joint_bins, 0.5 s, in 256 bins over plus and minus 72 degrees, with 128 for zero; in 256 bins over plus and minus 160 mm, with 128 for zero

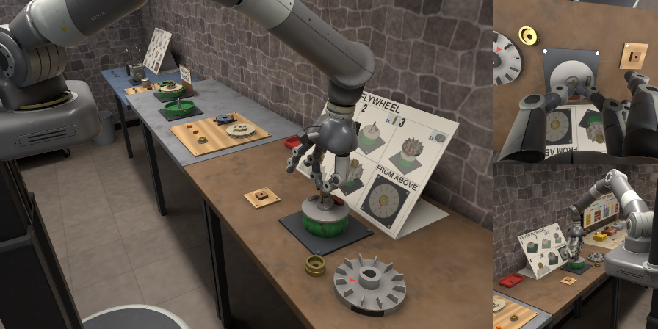R joints 47 61 29 75 -48 71 -123, 605 -295 134, -13 10 -99, -2 99 10, 0, tips 0 -14 175, 30 95 176, 0 9 177, -30 105 172. Torso joints 902. Base. Camera 135 -928 606, 35 81 -47, 90 -43 -6

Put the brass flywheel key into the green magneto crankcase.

128 129 128 128 128 127 128 0 128 128 129 128 128 128 128 127 128 128 128 128 128 128 128 128
